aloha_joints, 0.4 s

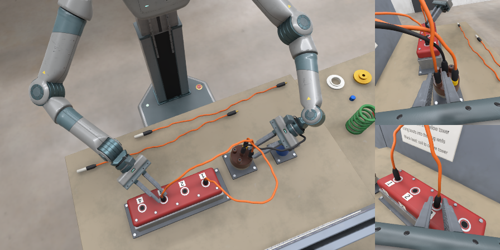R joints 38 47 -54 89 -129 28 7, 759 -267 161, 71 41 -57, 50 -87 0, 24. L joints 60 30 -72 50 -53 66 -92, 731 136 166, 0 -82 -57, -100 -1 0, 24. Torso joints 889. Base. Camera 1050 -188 1260, -43 10 -90, 35 93 -7
[1.046, 0.516, -1.263, 0.867, -0.929, 1.146, -1.605, 0.19, 0.663, 0.814, -0.950, 1.554, -2.243, 0.486, 0.119, 0.19, 0.889, 0.000, 0.000, 0.000]

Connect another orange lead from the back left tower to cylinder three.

[1.035, 0.672, -1.264, 1.110, -0.941, 1.108, -1.518, 0.19, 0.643, 0.960, -0.939, 1.727, -2.203, 0.563, 0.131, 0.19, 0.889, 0.000, 0.000, 0.000]
